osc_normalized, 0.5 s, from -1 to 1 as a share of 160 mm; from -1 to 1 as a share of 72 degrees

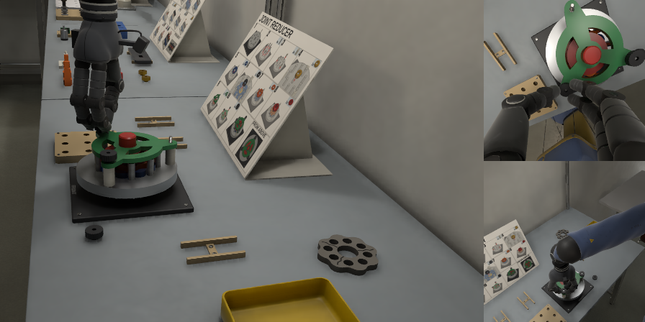R 471 -405 119, 0 0 -100, -74 -68 0, 14, tips 0 -19 176, 15 18 178, -15 17 178. Base. Camera 141 -1259 450, 56 72 -41, 81 -58 8

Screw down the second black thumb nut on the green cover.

[0.006, -0.016, 0.000, -0.002, 0.000, -0.711, 1.00, 0.000, 0.000, 0.000, 0.000, 0.000, 0.000, 0.000, 0.000, 0.000, 0.000, 0.000, 0.000]
